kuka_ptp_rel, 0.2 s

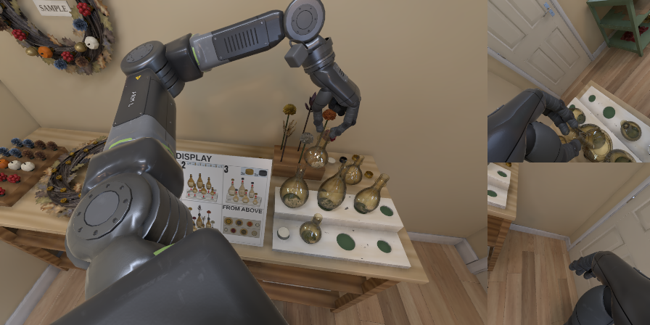R joints -53 65 68 127 83 -71 3, 301 -440 1084, 0 0 -100, 98 20 0, 96, tips 15 -12 123, 21 106 124, 4 106 125, -13 107 122, -28 104 102. L joints 105 67 -85 105 114 -73 -21, 420 248 1202, -1 1 -100, -49 87 1, 13, tips 15 -33 123, 24 -62 125, 6 -61 125, -10 -43 56, -22 -42 51. Torso joints 385. Base. Head 53 46. Camera 39 64 1479, 42 56 -72, 79 -61 0

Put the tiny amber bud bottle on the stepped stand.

R: PTP_REL {A1 -0.03, A2 -0.01, A3 -0.10, A4 0.00, A5 -0.07, A6 0.10, A7 -0.01}
L: PTP_REL {A1 -2.14, A2 -7.23, A3 -0.18, A4 -2.82, A5 -2.42, A6 3.10, A7 2.16}
L: GRIP(0.1)
